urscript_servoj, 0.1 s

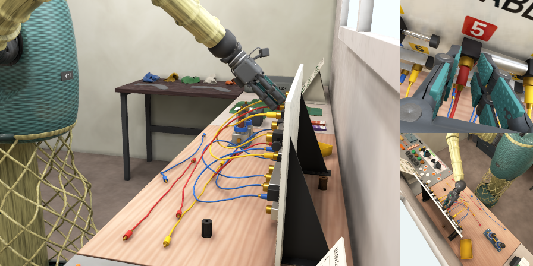R joints 120 14 51 99 62 48 -84, 882 76 297, 71 8 -70, 11 -99 -1, 25. Torso joints 711. Camera 1089 -1113 527, -34 90 -27, 94 35 0
servoj([2.0912, 0.2388, 0.8984, 1.7281, 1.0849, 0.8439, -1.4619])
rq_move(197)
set_torso([0.711])

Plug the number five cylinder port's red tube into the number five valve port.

servoj([2.1040, 0.2439, 0.9007, 1.7464, 1.0875, 0.8508, -1.4559])
